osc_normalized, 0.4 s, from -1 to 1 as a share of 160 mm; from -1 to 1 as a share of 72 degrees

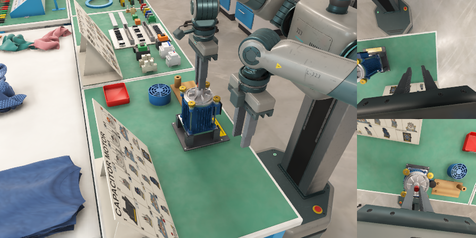R 540 1 1055, 0 0 -100, 0 -100 0, 17. L 539 292 1069, 1 0 -100, -3 100 0, 34. Base. Camera 878 769 1621, -24 -71 -66, -95 32 0

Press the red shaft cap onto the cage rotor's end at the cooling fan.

[-0.001, 0.000, -0.053, 0.000, 0.000, 0.000, 1.00, 0.000, 0.000, 0.000, 0.000, 0.000, 0.000, 0.47, 0.000, 0.000, 0.000]
